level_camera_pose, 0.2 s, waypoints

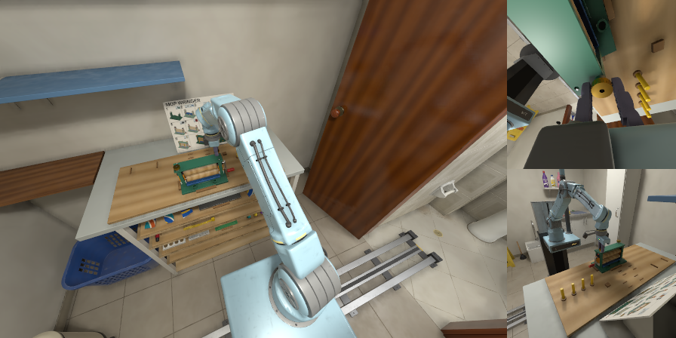R -179 528 625, 1 100 -1, -13 1 99, 27. Base. Camera 1544, 0 72 70, 100 0 0
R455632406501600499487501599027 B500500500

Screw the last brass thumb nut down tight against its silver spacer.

R454632406501600500535500594019
